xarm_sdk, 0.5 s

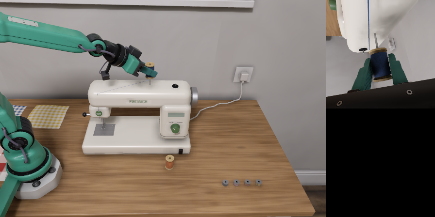R 403 202 326, 72 36 -59, -45 89 0, 30. Camera 407 -572 775, 4 78 -62, 100 -3 3
arm.set_servo_cartesian([402.5, 201.6, 326.4, -179.8, 54.0, -153.1])
arm.set_gripper_position(235)

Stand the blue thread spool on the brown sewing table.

arm.set_servo_cartesian([402.5, 201.6, 340.4, -179.8, 54.0, -153.1])
arm.set_gripper_position(1)
